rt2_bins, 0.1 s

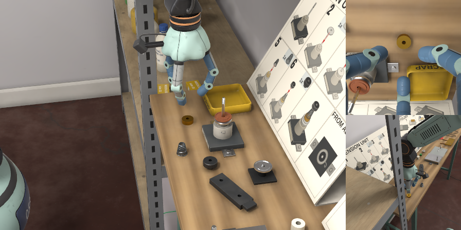R 398 29 78, 1 0 -100, 50 86 1, 42, tips 0 -29 147, 25 14 146, -25 15 146. Camera 222 -965 703, 12 82 -56, 99 -16 -3

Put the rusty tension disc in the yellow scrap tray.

0 131 124 140 128 128 128 179 128 128 128 128 128 128 128 128 128
